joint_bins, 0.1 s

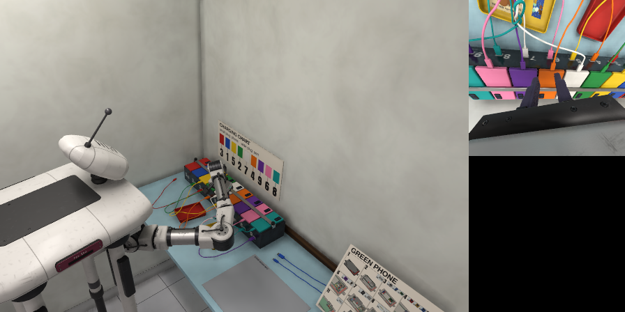R joints 54 91 -76 109 83 -89 44, 777 10 175, 32 6 -94, -17 99 1, 30. Torso joints 606. Base. Camera -247 -981 1297, 63 57 -53, 68 -73 3

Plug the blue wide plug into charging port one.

139 125 131 126 133 129 101 69 128 128 128 128
